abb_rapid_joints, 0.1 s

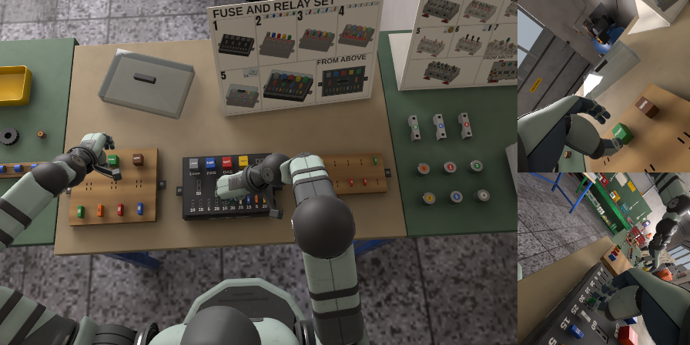R joints 146 -9 1 114 -51 -17 -61, 407 -5 930, 0 8 -100, -1 100 8, 1, tips 12 31 105, 20 44 106, 5 45 106, -8 36 47. L joints 141 52 35 110 46 6 -38, 534 303 933, 0 -1 -100, -100 -1 0, 35, tips 13 -16 104, 20 -63 105, 5 -63 105, -8 -34 55. Torso joints 660. Base. Camera 159 -68 1897, 31 -1 -95, -4 -100 -1
T_ROB_R: MoveAbsJ [145.8,-9.5,1.2,113.6,-51.2,-16.9,-61.5], vmax, fine, tool0;
T_ROB_R: g_MoveTo 0.8;
T_ROB_R: Set_thumb [12.5,31.3,104.5];
T_ROB_R: Set_index [19.8,44.4,106.1];
T_ROB_R: Set_middle [5.3,45.1,105.7];
T_ROB_R: Set_ring [-8.3,35.9,47.1];
T_ROB_L: MoveAbsJ [140.9,51.8,35.3,109.9,45.8,5.6,-37.5], vmax, fine, tool0;
T_ROB_L: g_MoveTo 34.7;
T_ROB_L: Set_thumb [12.8,-15.6,104.3];
T_ROB_L: Set_index [19.7,-62.8,105.2];
T_ROB_L: Set_middle [5.5,-63.1,104.7];
T_ROB_L: Set_ring [-8.2,-33.8,55.1];
Set_torso [660.5];
Set_base [0.0,0.0,0.0];

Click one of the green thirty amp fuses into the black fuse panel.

T_ROB_R: MoveAbsJ [145.6,-9.7,1.0,113.6,-51.0,-17.0,-61.6], vmax, fine, tool0;
T_ROB_R: g_MoveTo 0.0;
T_ROB_R: Set_thumb [15.5,50.3,97.5];
T_ROB_R: Set_index [17.8,34.4,102.1];
T_ROB_R: Set_middle [4.3,36.1,100.7];
T_ROB_R: Set_ring [-8.3,35.9,47.0];
T_ROB_L: MoveAbsJ [140.3,51.8,35.1,110.0,45.2,6.3,-37.6], vmax, fine, tool0;
T_ROB_L: g_MoveTo 34.9;
T_ROB_L: Set_thumb [13.0,-15.4,104.3];
T_ROB_L: Set_index [19.6,-62.8,105.2];
T_ROB_L: Set_middle [5.5,-63.1,104.6];
T_ROB_L: Set_ring [-8.2,-33.9,54.6];
Set_base [0.1,-0.1,0.0];
